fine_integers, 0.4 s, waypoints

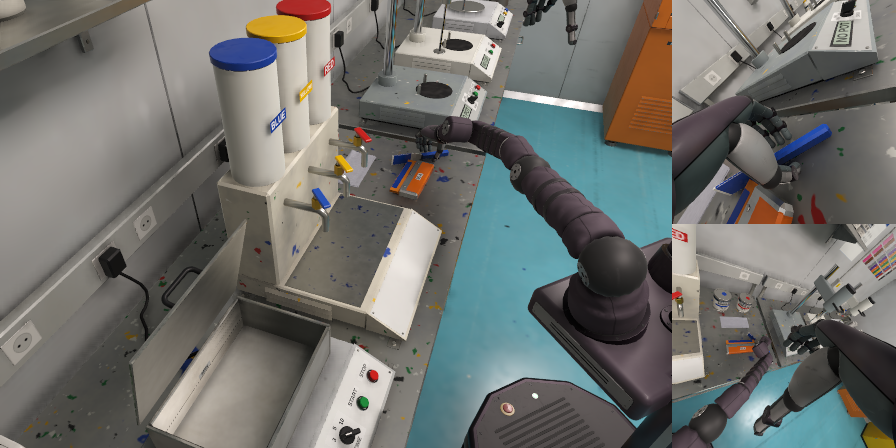R 485 69 1455, 0 0 -100, 100 0 0, 114, tips 15 -24 137, 21 109 141, 4 109 141, -13 110 136, -28 111 118. L 907 19 872, 23 -3 -97, -96 13 -24, 37, tips 15 -16 139, 21 -68 140, 4 -68 141, -13 -69 136, -27 -72 121. Camera -318 940 1839, 69 -31 -66, -41 -91 0
48486,6851,145537,-22212,-22212,25,11420,1511,-2437,13742,2105,10921,14063,394,10946,14055,-1255,10999,13594,-2808,11108,11815,90686,1942,87243,-19604,22357,-2688,3702,1461,-1606,13933,2122,-6826,14046,440,-6791,14074,-1259,-6927,13601,-2711,-7198,12077

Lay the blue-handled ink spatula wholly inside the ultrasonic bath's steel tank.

48485,6870,145538,-22218,-22217,15,11420,1511,-2436,13742,2106,10920,14064,394,10945,14055,-1256,10998,13595,-2808,11107,11815,90667,1928,87220,-19606,22358,-2685,2415,1466,-2321,13935,2123,-6087,14051,442,-6052,14080,-1260,-6178,13604,-2711,-6450,12080
